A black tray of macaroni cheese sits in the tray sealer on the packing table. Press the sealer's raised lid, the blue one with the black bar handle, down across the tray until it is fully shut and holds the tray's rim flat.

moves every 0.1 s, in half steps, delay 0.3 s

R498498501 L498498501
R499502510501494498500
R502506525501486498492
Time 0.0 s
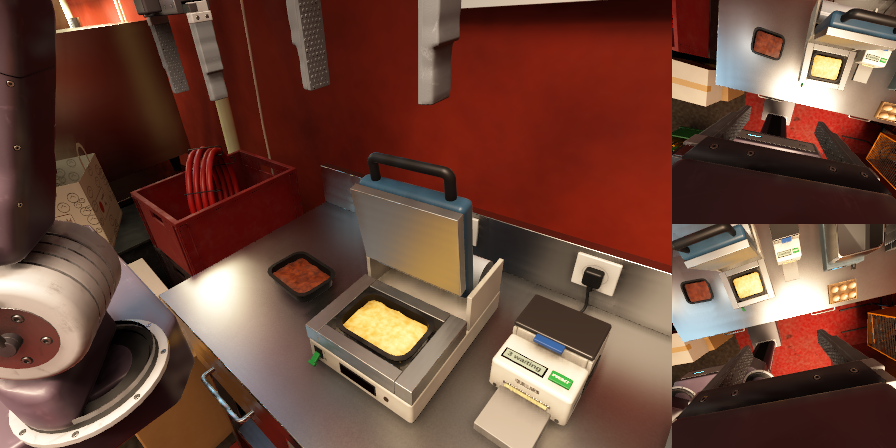C532 R504519328500600500571500429110e450482317 L445529398500600500571500429110e386483384

R506514549499474496500
R511524575500460492492 L496500501
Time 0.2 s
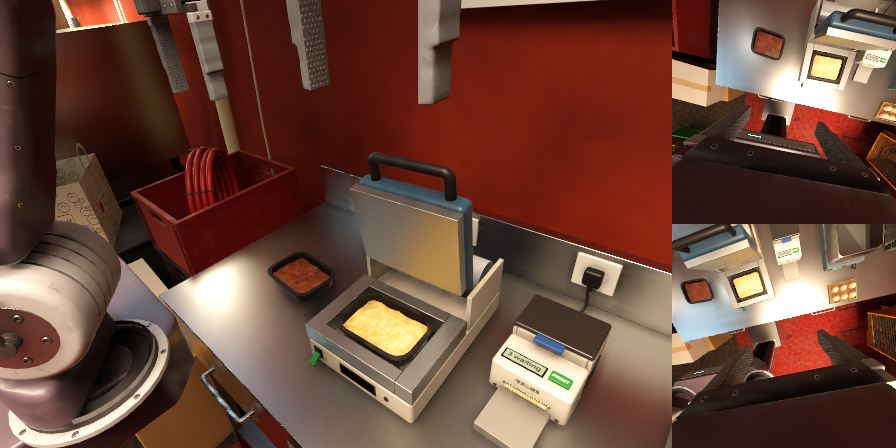C532 R504519328500600500571500430110e450482317 L445529398500600500571500429110e386483384

R515532595501448490500
R518536606501442490493
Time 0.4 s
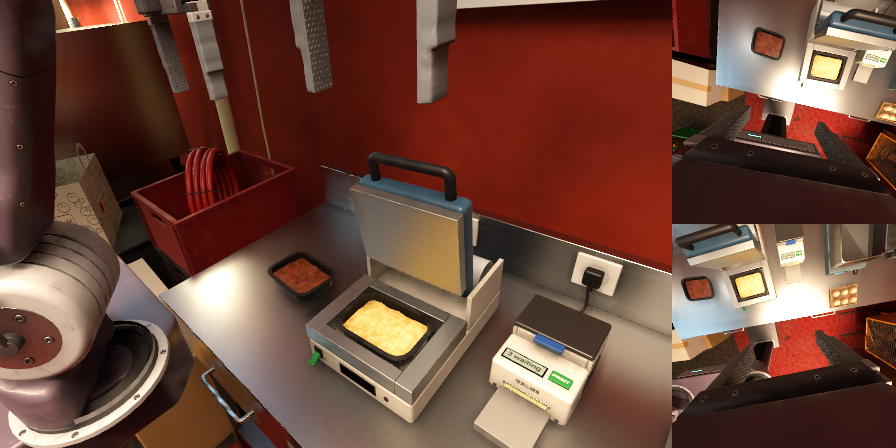C532 R505520331501600500575500434102e450482317 L445529398500600500571500429110e386483384

R519538610501440488500
R519540610503440488493
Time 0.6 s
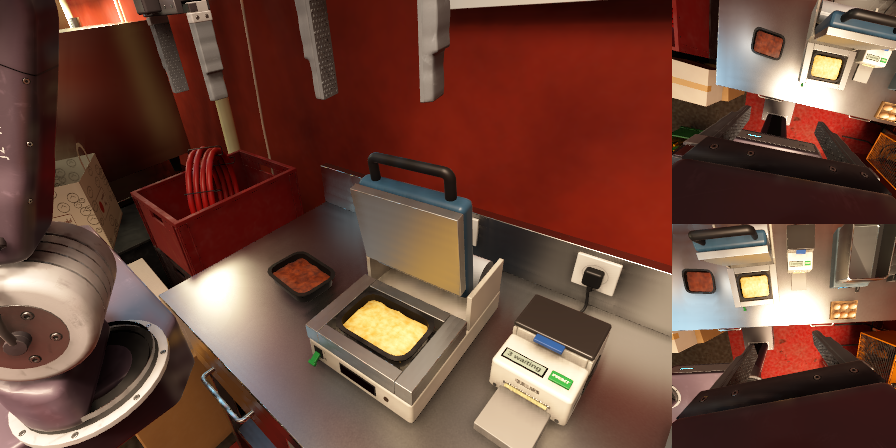C532 R507524342505600500588496452095e450482321 L444529398500600500571500429110e386483384

R519542610503440488500
R519544608503438488493
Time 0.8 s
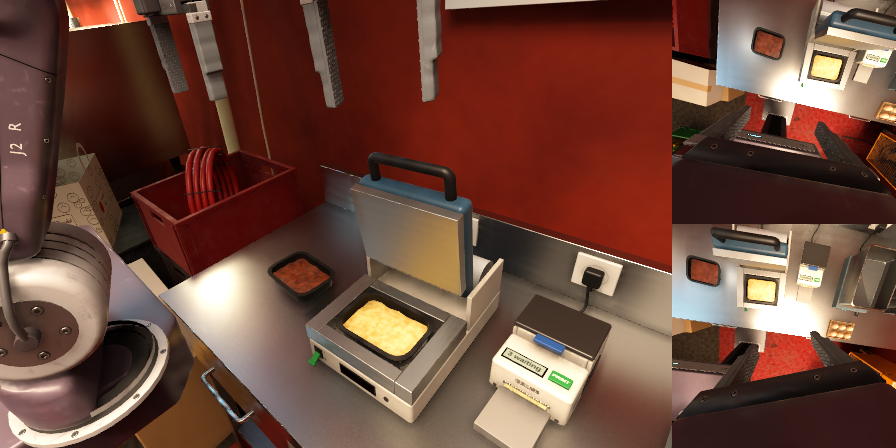C532 R509527351507600501594493467088e451483323 L444529398500600500571500429110e386483384

R520546606503438488500
R520548606503438488493
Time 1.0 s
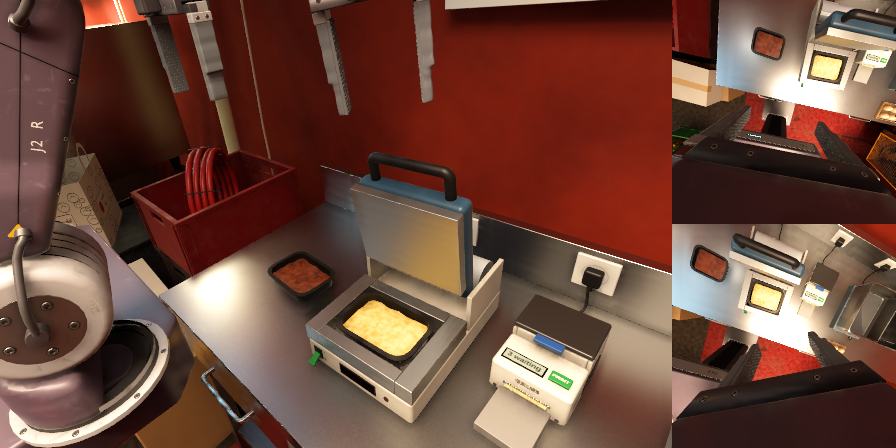C532 R511532362511599503599490488081e452484327 L444529398500600500571500429110e386483384

R520552604503440488500
R521558603503440488495
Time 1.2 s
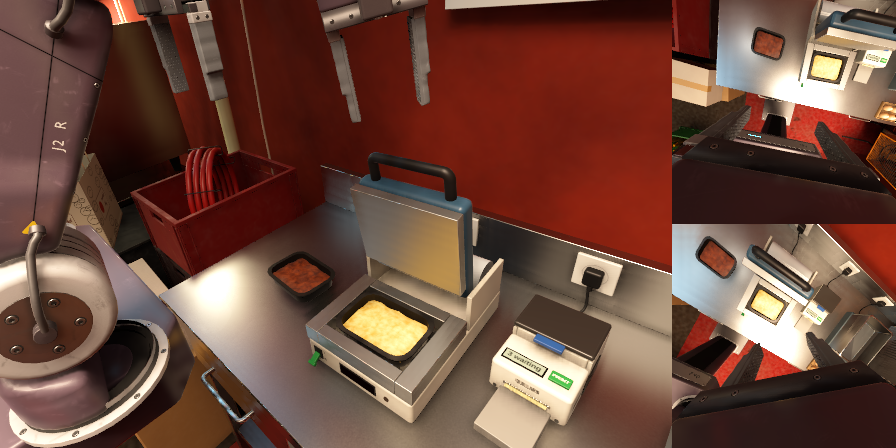C532 R513537374513599506599486510074e454486331 L444529398500600500571500429110e386483384

R520562590503442488500
R518562575503448488500
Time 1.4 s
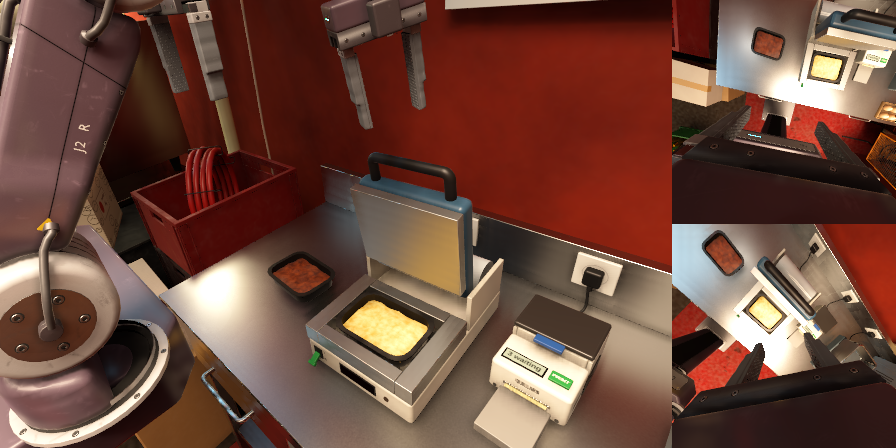C532 R515542385515598509593483532067e457489337 L444529398500600500571500429110e386483384

R514554551503458490500
R509540529502470494500
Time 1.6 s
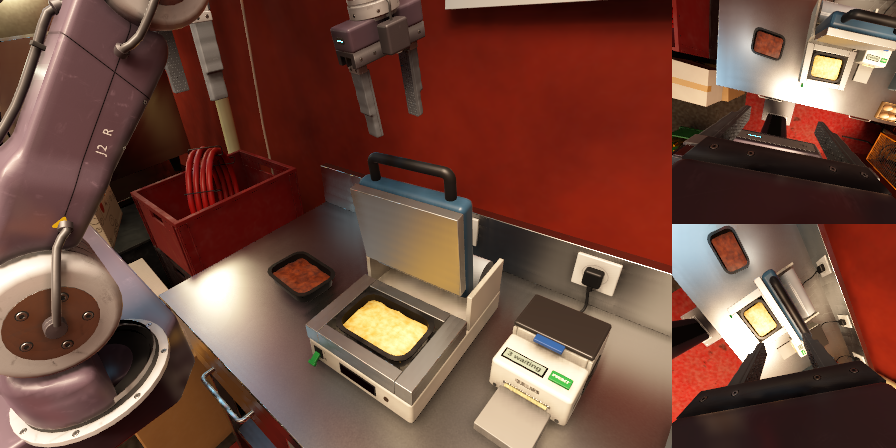C532 R517549395516598513584479551062e460493342 L444529398500600500571500429110e386483384

R503524513503482497500
R499510502502494499497
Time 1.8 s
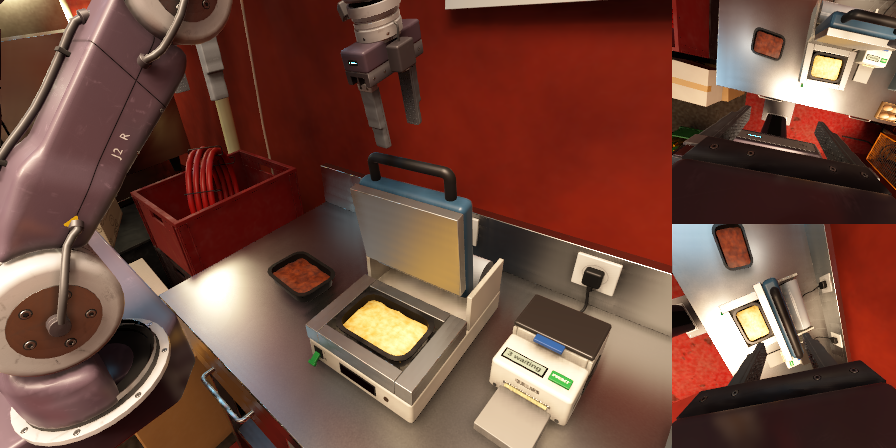C532 R519556403517597516573476565062e462496346 L445529398500600500571500429110e386483384

R499500498
R498496499501500498500
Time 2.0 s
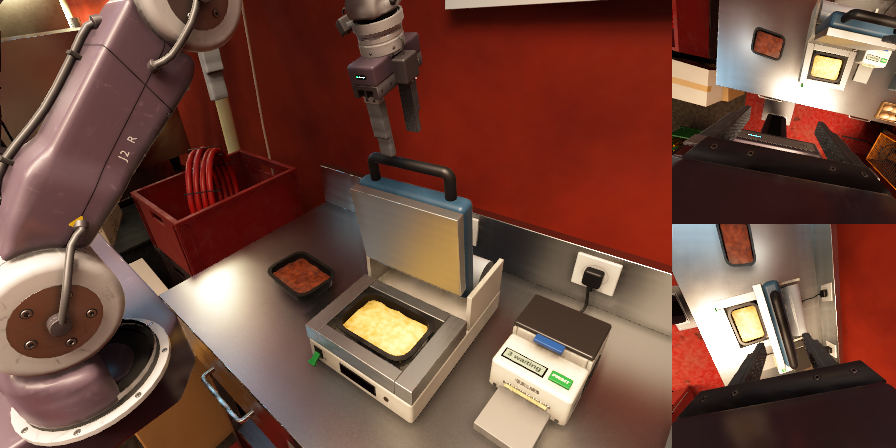C532 R520559405517597518566475571062e464498348 L445529398500600500571500429110e386483384

hold
hold
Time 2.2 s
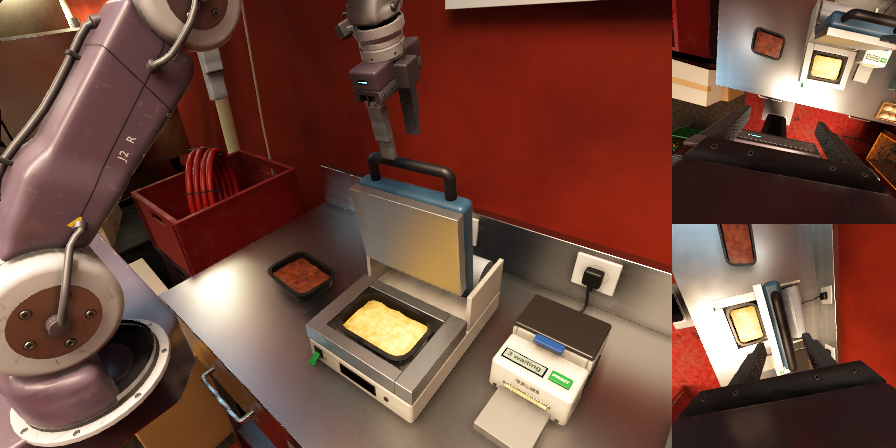C532 R520560405517597519565475572061e464498347 L444529398500600500571500429110e386483384

hold
hold
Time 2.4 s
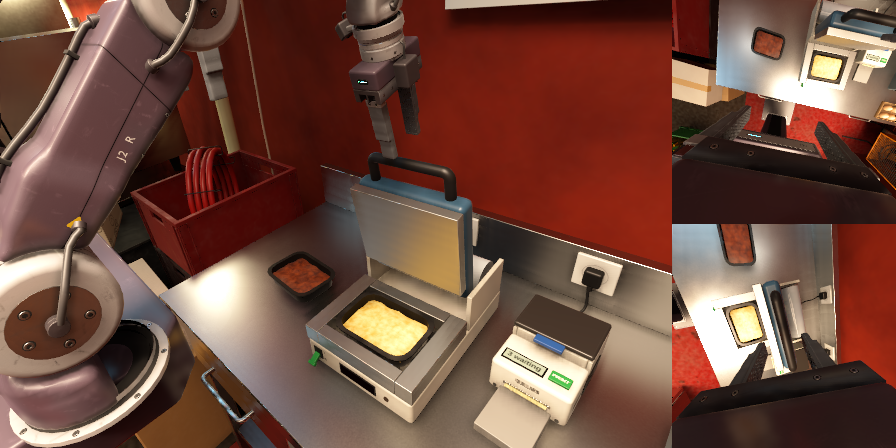C532 R520560405517597519565474572059e464498347 L444529398500600500571500429110e386483384

R497498497
R495496497
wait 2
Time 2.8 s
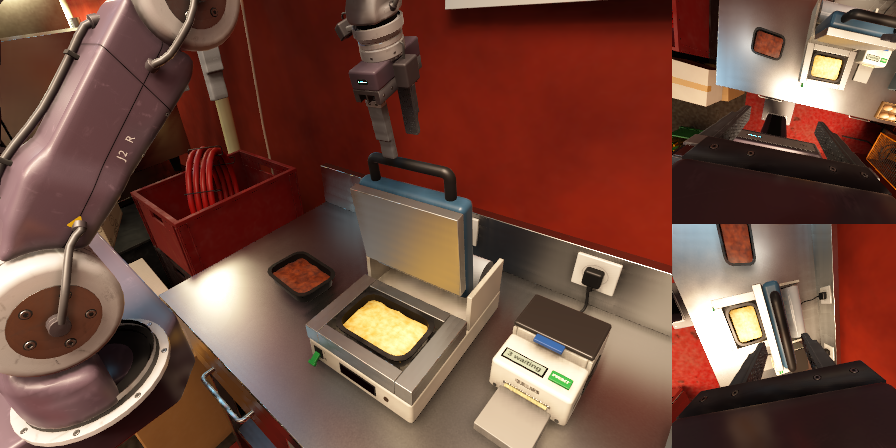C532 R521560405517597519564474572059e463498347 L444529398500600500571500429110e386483384

hold
R503522505
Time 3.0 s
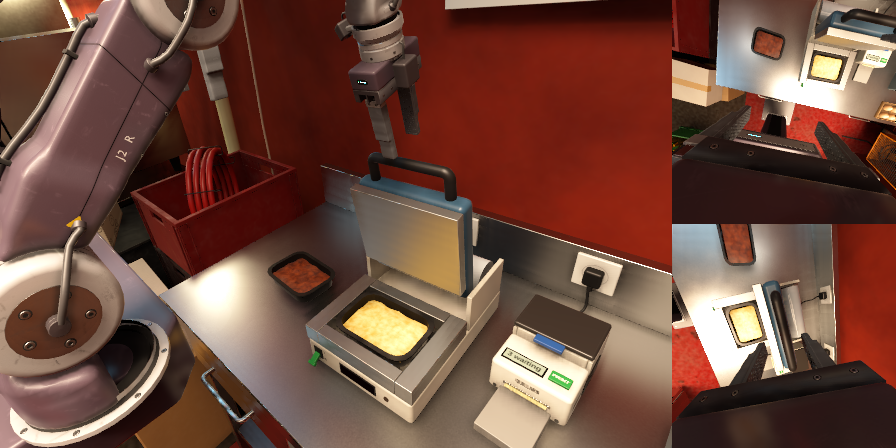C532 R520560405518597519565474572059e463498347 L444529398500600500571500429110e386483384

R508546510500500500495
R511560513
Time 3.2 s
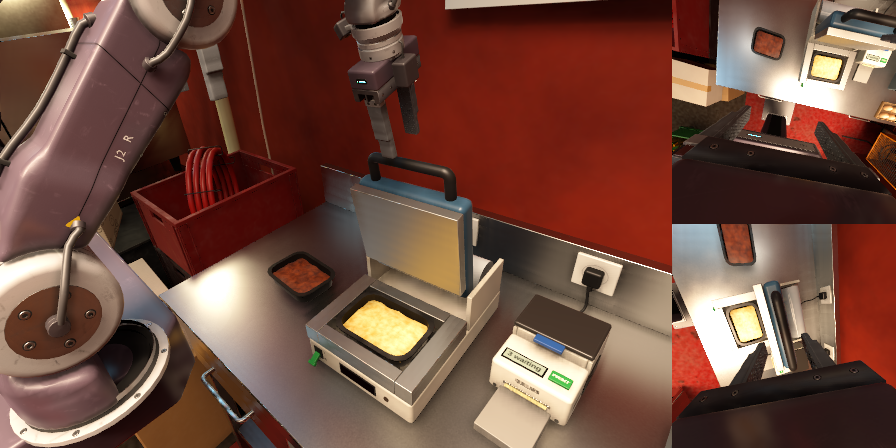C532 R520560405518597519564474572059e463498347 L444529398500600500571500429110e386483384

R512560511500500500477
R506546508
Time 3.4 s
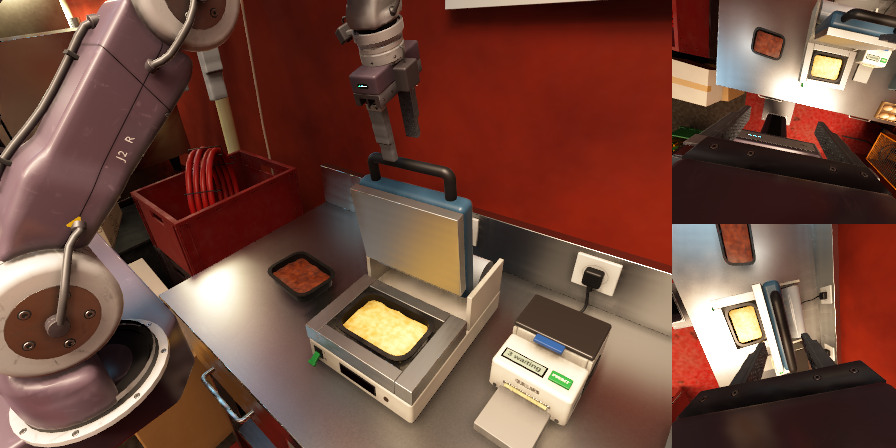C532 R521565406517597519565474572059e464499348 L444529398500600500571500429110e386483384

R503528505
R498514501
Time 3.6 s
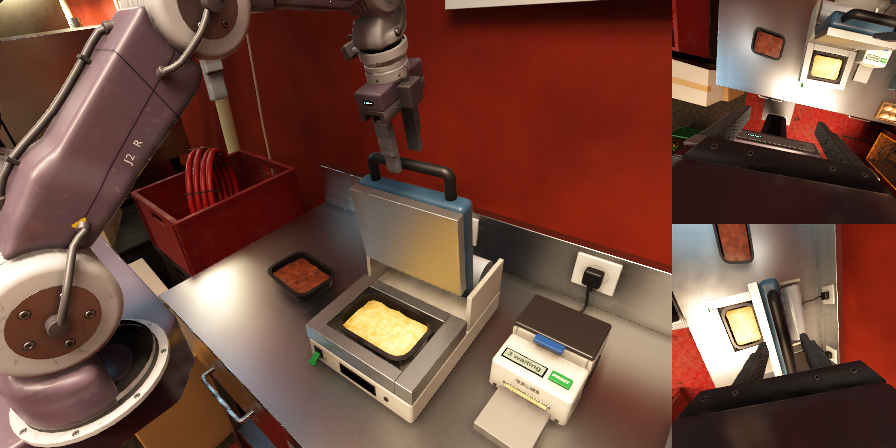C532 R522570407517597519565474572040e465500349 L445529398500600500571500429110e386483384

hold
hold
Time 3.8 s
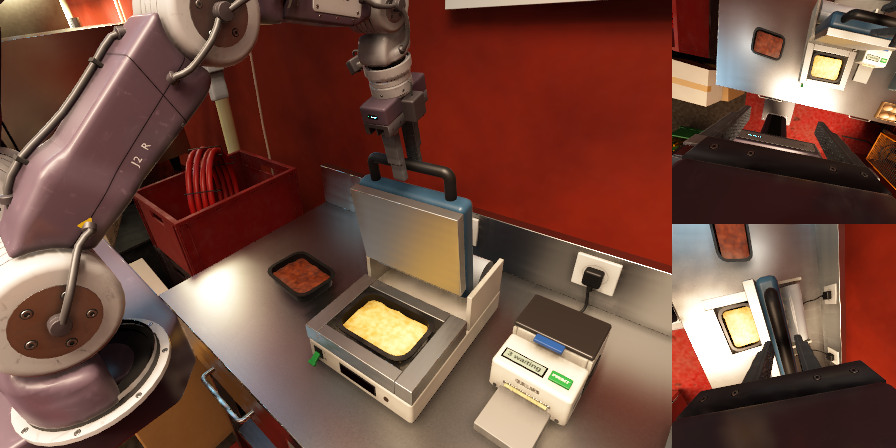C532 R524575409517597519565475572036e467503351 L445529398500600500571500429110e386483384

R498496499500500500464
hold
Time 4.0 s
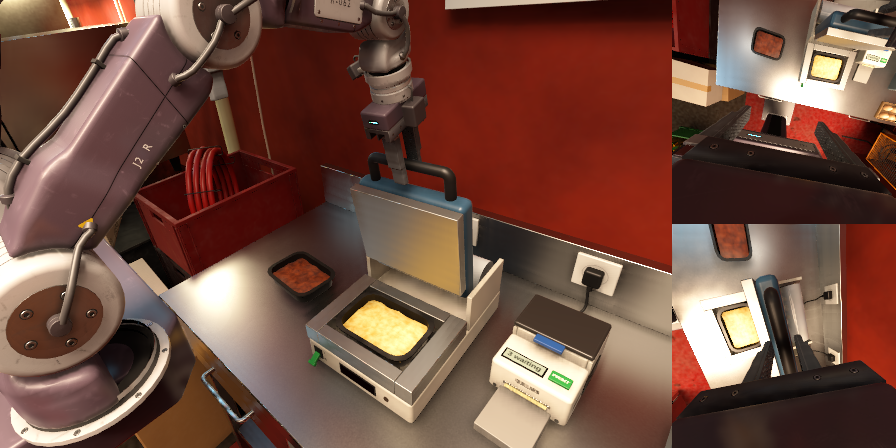C532 R523576409517597519565474572036e467503351 L445529398500600500571500429110e386483384

hold
hold
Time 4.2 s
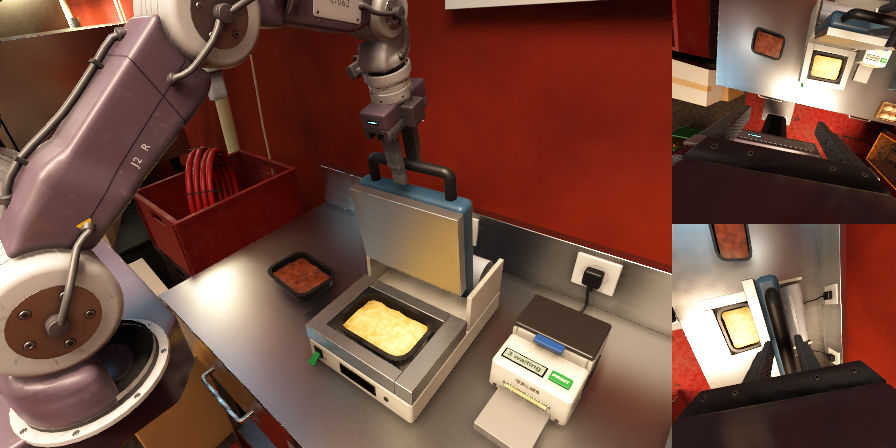C532 R523576408517597519565474572036e467503351 L444529398500600500571500429110e386483384

hold
hold
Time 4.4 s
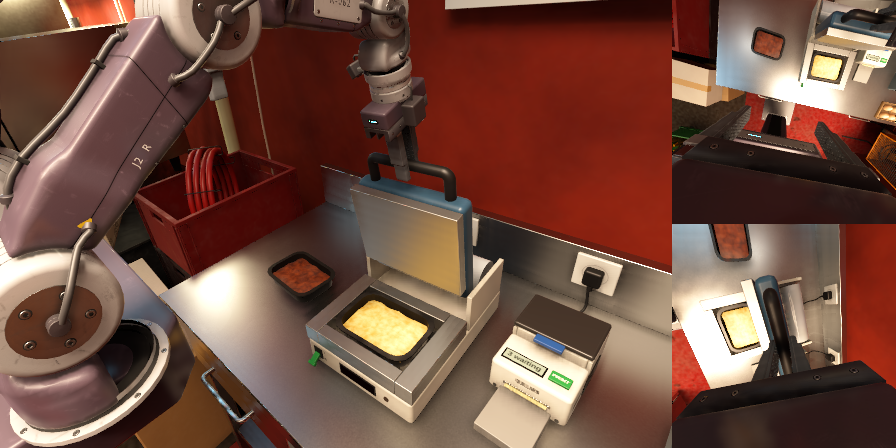C532 R523575409517597519565474572019e467503351 L444529398500600500571500429110e386483384

R489502487498500501500
R476506473495500505500
R453514449489500510500
R434524427484500512500
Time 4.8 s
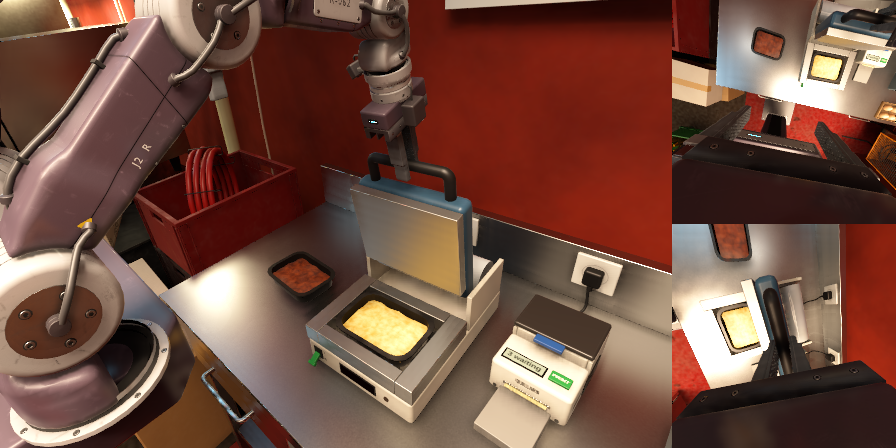C532 R523575409517597519565474572020e467503351 L444529398500600500571500429110e386483384

R423536414481500516500
R420546411480500520500
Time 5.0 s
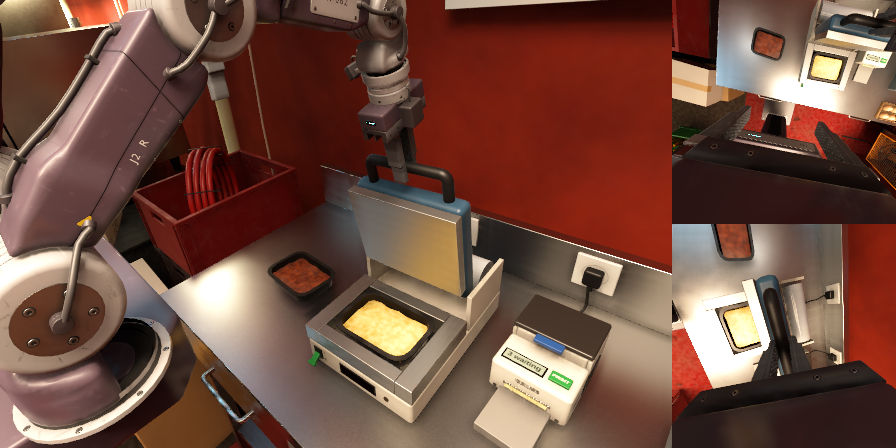C532 R521576406516597518565476572020e466501349 L445530398500600500571500429110e386483384

R421554415480500520500
R426562419480500520500
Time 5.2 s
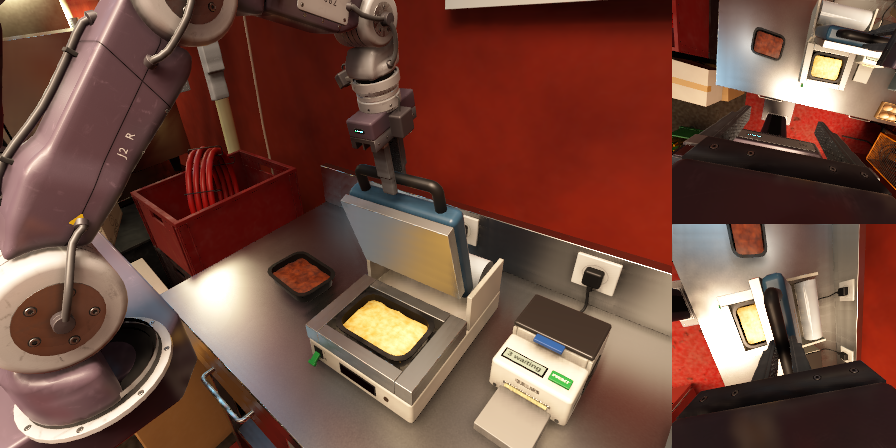C532 R513580397511599512566484573020e461495345 L444529398500600500571500429110e386483384

R431570424478500519500
R436576430478502519500
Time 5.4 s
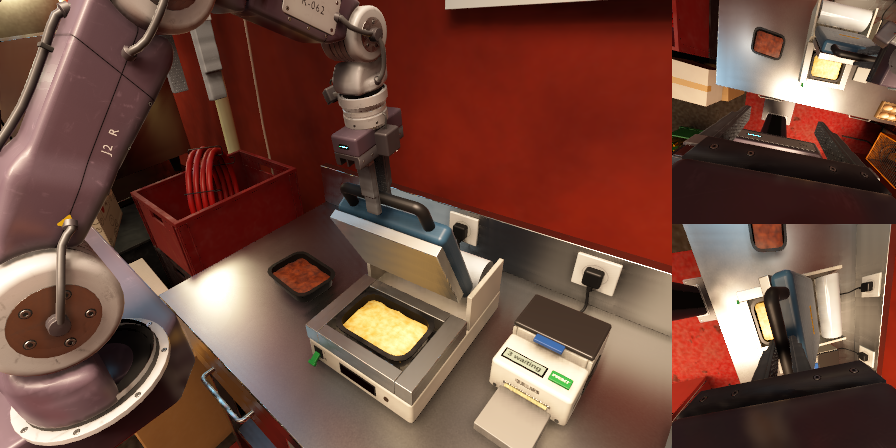C532 R507584390507600507566490574020e460494344 L444529398500600500571500429110e386483384

R439582434479502517500
R444588438481502518500
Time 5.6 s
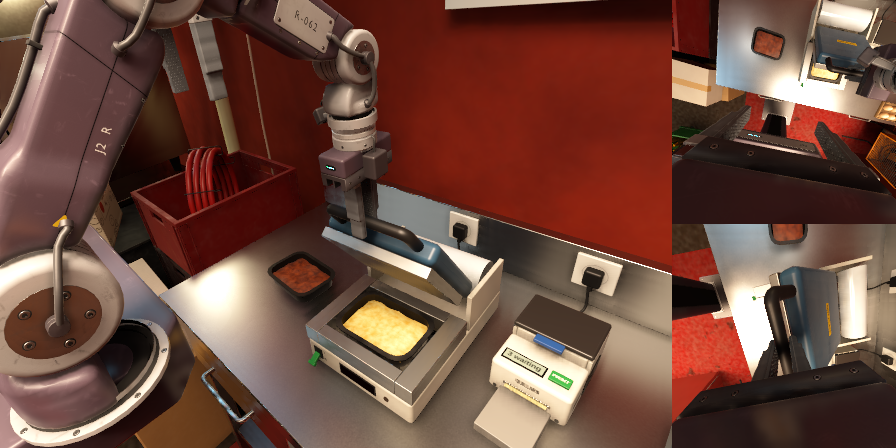C532 R500590383501600501567499575020e459493342 L444529398500600500571500429110e386483384

R448594445481502518500
R455596451481502518500
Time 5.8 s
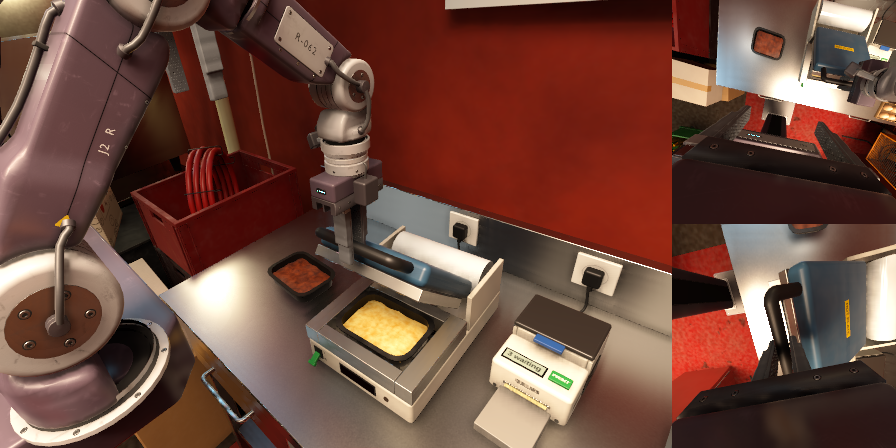C532 R494598376495600494566508574020e460493343 L444529398500600500571500429110e386483384

R463592459483502516500
R471586468483502516500
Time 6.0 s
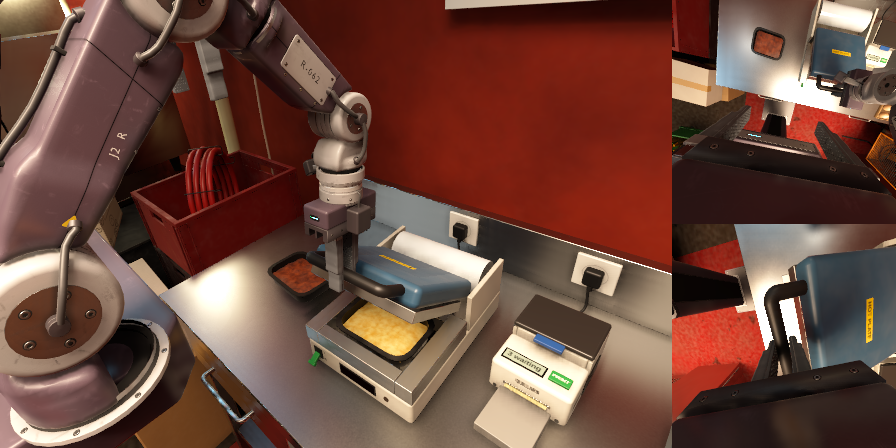C532 R489608370489599488566516574020e462496345 L444529398500600500571500429110e386483384

R477576476486502513500
R484564481489502510500
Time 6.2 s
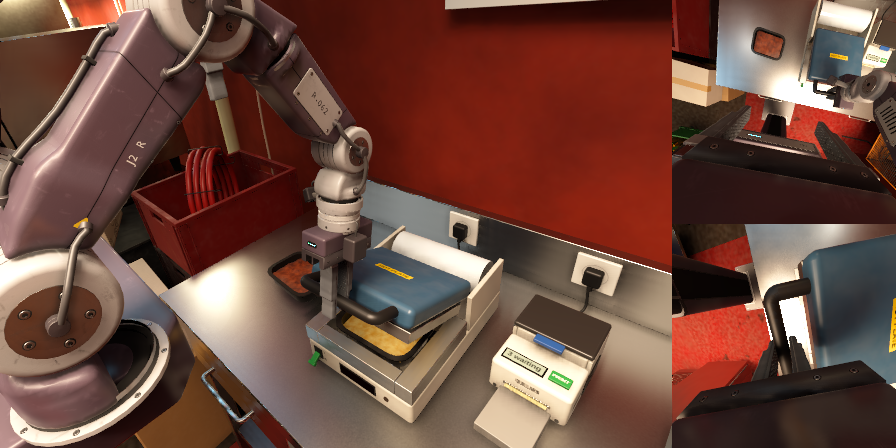C532 R485618366484597481564524573020e466501349 L444529398500600500571500429110e386483384

R489554487492502506500
R490546491
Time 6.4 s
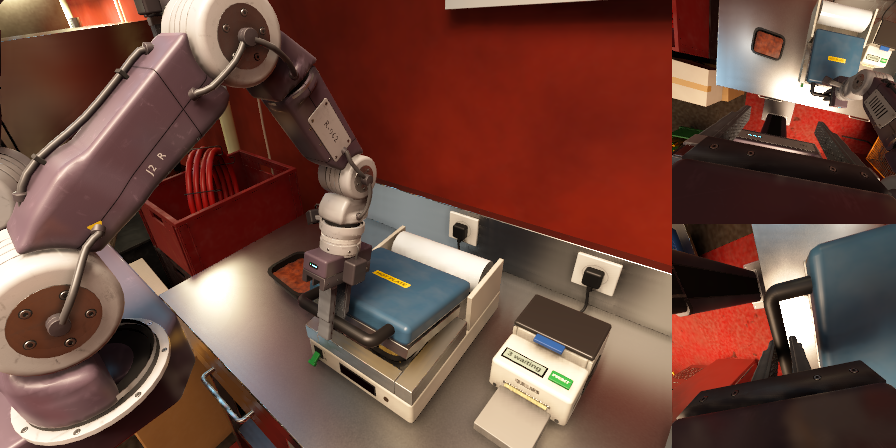C532 R482628363478594475563533571020e472511355 L444529398500600500571500429110e386483384

R493536494
R495530497
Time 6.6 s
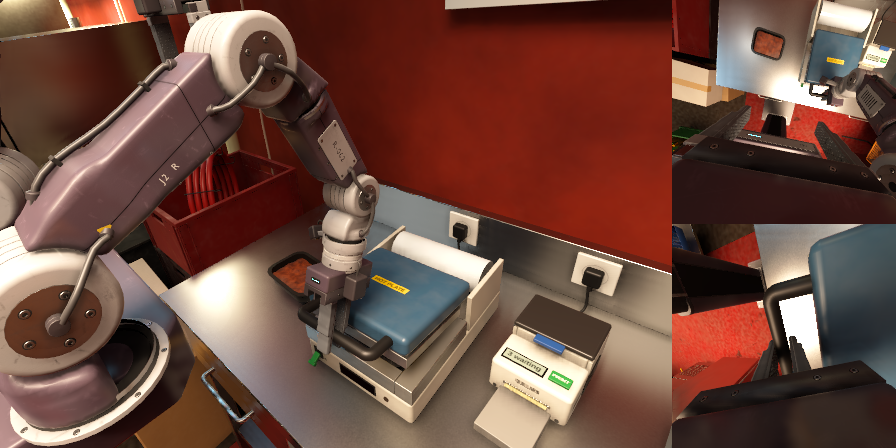C532 R481634362476593473562536570020e474516357 L444529398500600500571500429110e386483384

R497524497
R498522499499502502500
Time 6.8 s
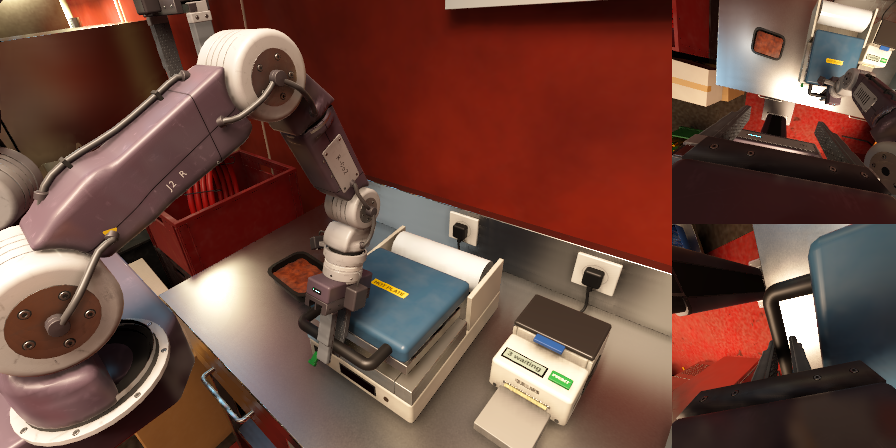C532 R481637362476593473562536570020e475518358 L444529398500600500571500429110e386483384

R498524499
R500528500
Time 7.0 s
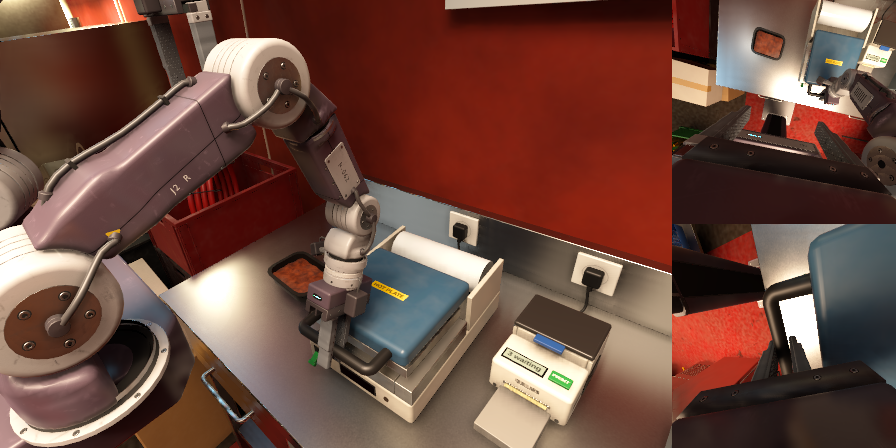C532 R481640361476593472562537570020e475520358 L444529398500600500571500429110e386483384

R500526500
R501522502
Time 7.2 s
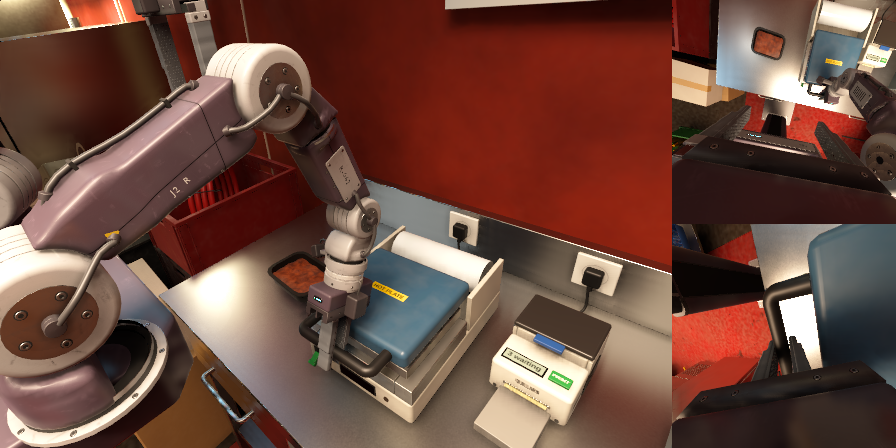C532 R481641361475593472562537569020e476522359 L444529398500600500571500429110e386483384

R501522502
L504500501
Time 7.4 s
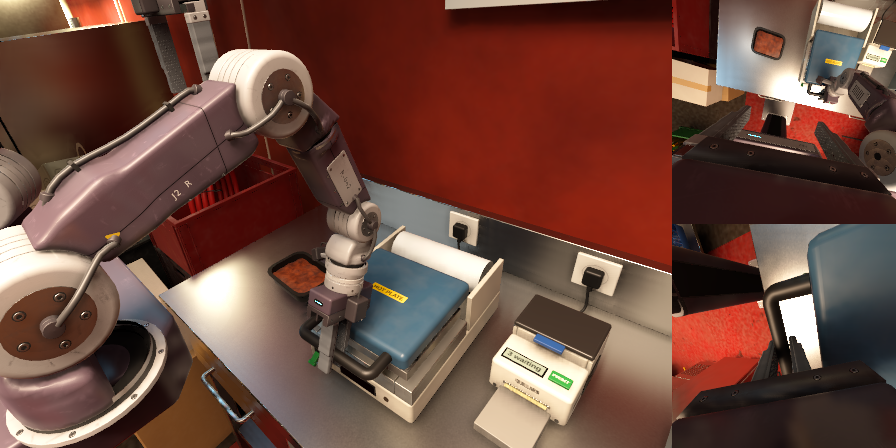C532 R481642361475593472562538569020e476523359 L444529398500600500571500429110e386483384

hold
hold
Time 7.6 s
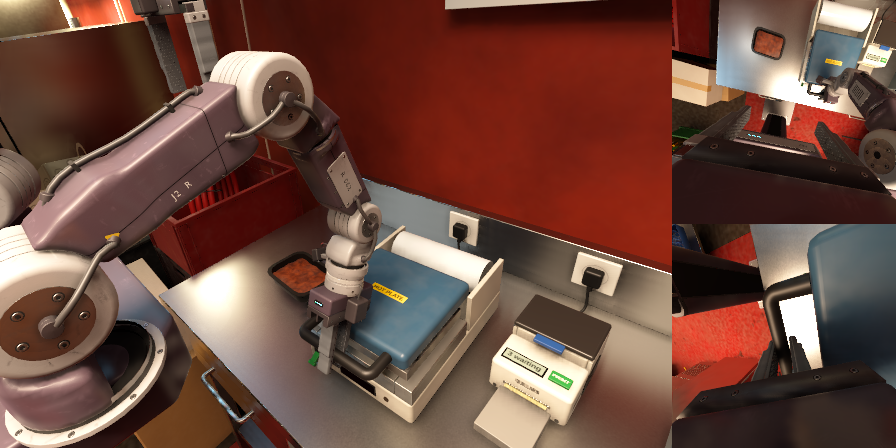C532 R481643361475593472561537569020e477524359 L443529397500600500571500429110e386483384

R500510500
R496502499500502500512
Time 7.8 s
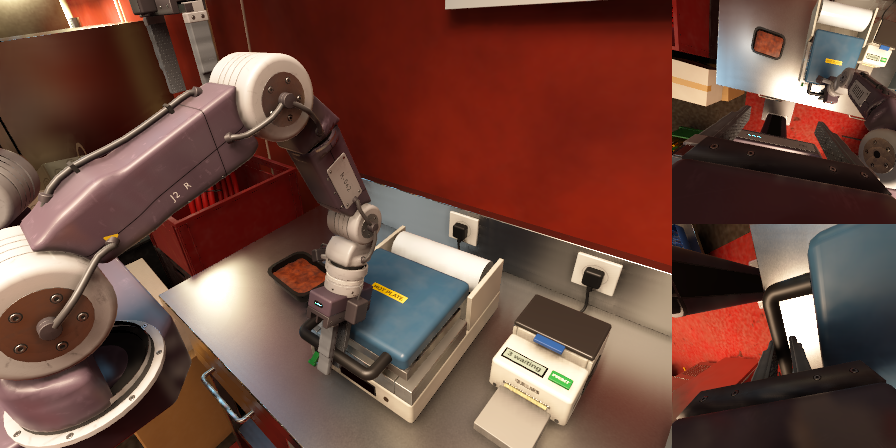C532 R481643361475593472562537569020e477524359 L444529397500600500571500429110e386483384

R494500498
hold
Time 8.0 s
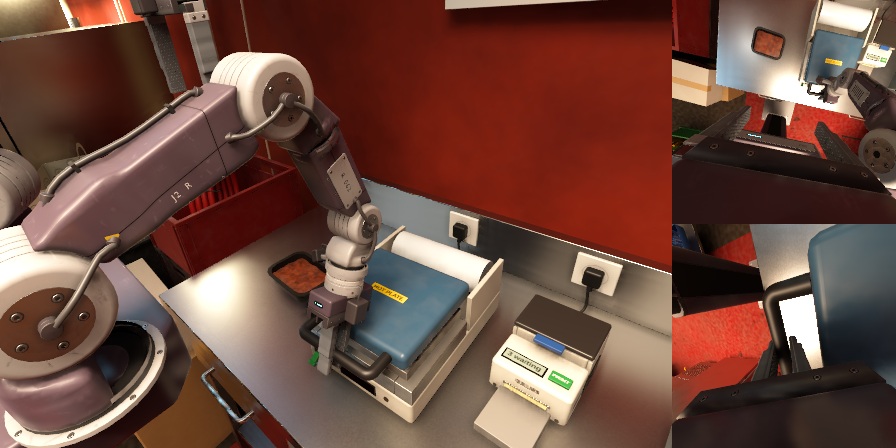C532 R481643361475593472562537569020e477524359 L444529397500600500571500429110e386483384

R496496499501500498500
R498492499
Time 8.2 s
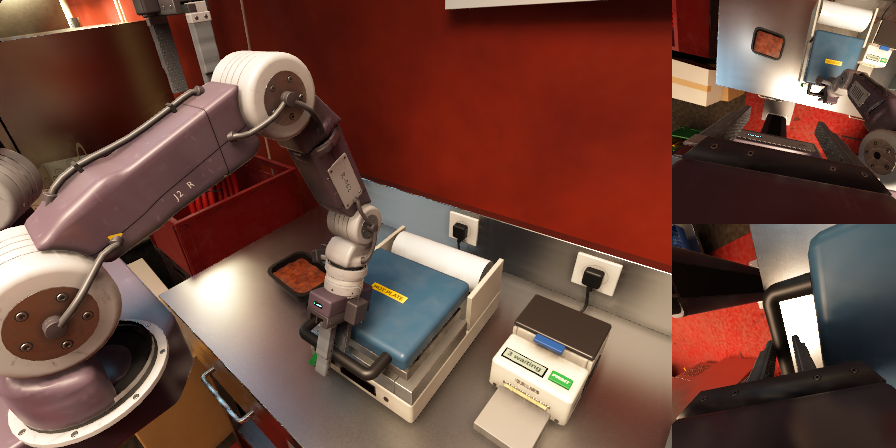C532 R480643361474593472562538569032e476524359 L445530398500600500571500429110e386483384

R503476505
R511454513
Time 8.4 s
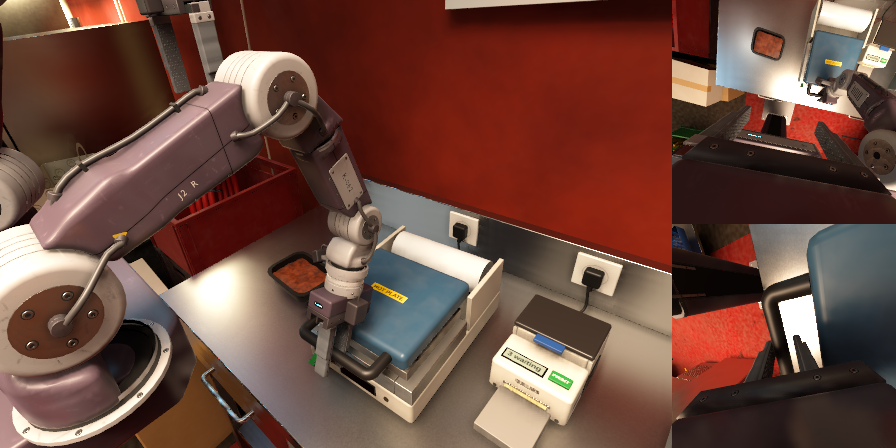C532 R480643361474593472562538569032e476524359 L445530398500600500571500429110e386483384

R519428522
R522410526500500500518
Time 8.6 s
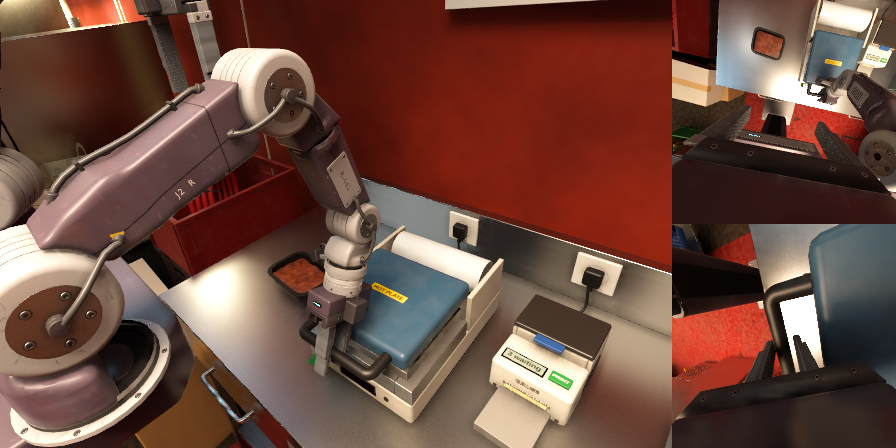C532 R480642361475593472562537569032e476523359 L444529398500600500571500429110e386483384

R517400523503500497500
R511400515506500493540
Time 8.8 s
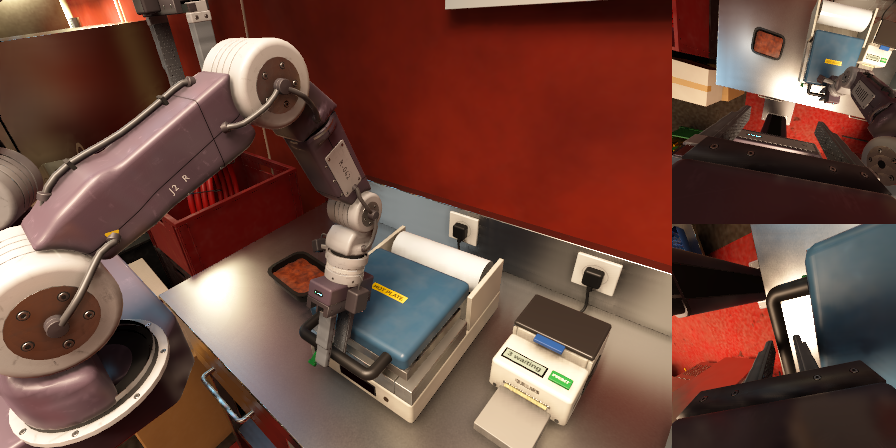C532 R482637363475593472562537569032e475520358 L444529398500600500571500429110e386483384

R504410507508500494540
R501428502505500495500
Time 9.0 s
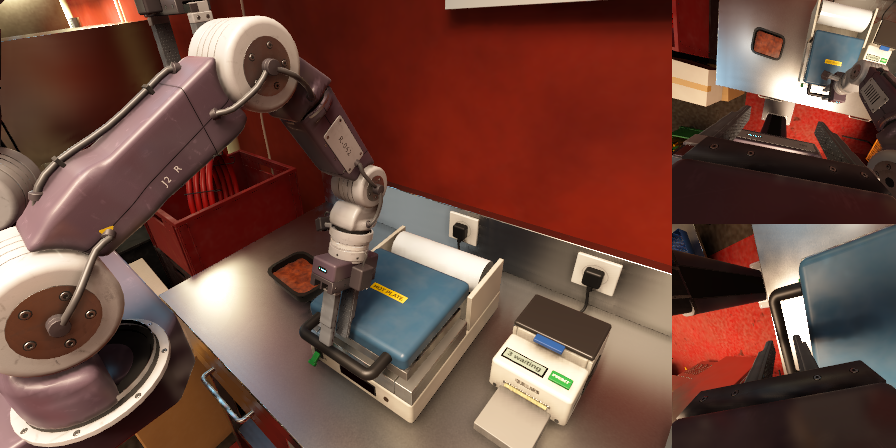C532 R485627366476593473562536569032e473515357 L445529398500600500571500429110e386483384

R500460500
R500486500500500500500
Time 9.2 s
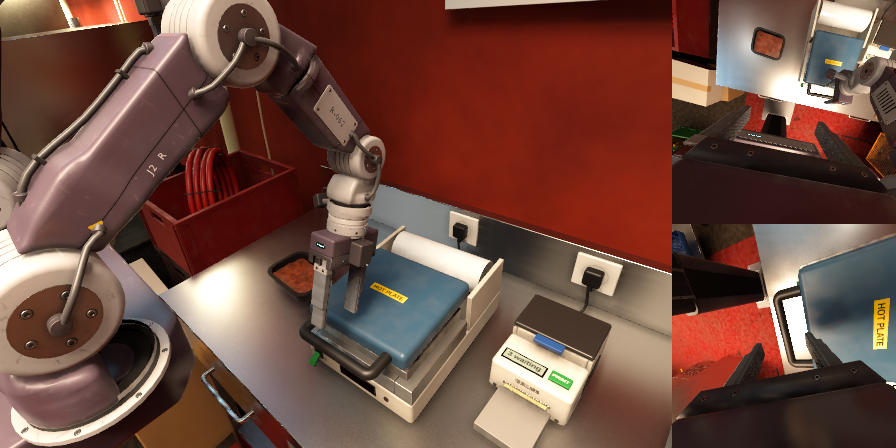C532 R486616367479595476563533570080e470508353 L445529398500600500571500429110e386483384

hold
hold
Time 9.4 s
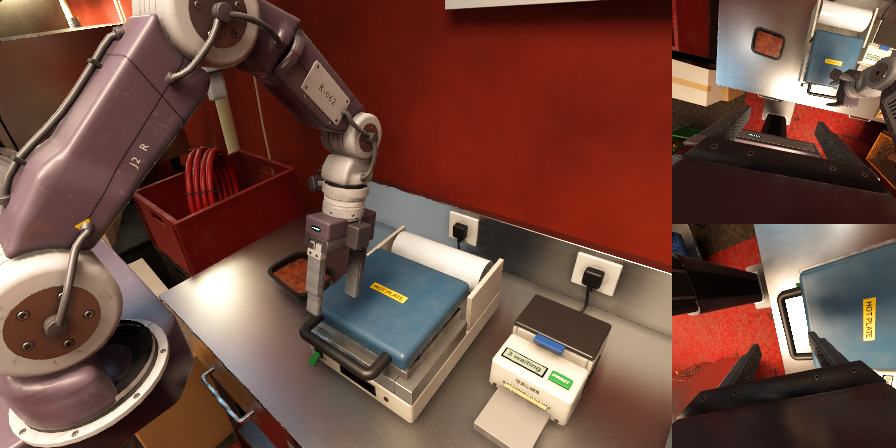C532 R486610368480595478564530571080e467502350 L444529398500600500571500429110e386483384

hold
hold
